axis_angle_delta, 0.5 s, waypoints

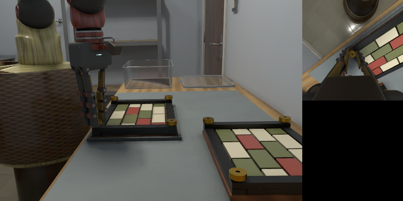R 186 -468 71, 0 -1 -100, 79 61 0, 24. Camera 139 -1132 268, 26 93 -24, 96 -28 -3

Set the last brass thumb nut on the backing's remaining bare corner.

position: -0.1 -0.1 -0.2; rotation: -0.01 -0.01 -1.00 7.0; gripper: 3.9
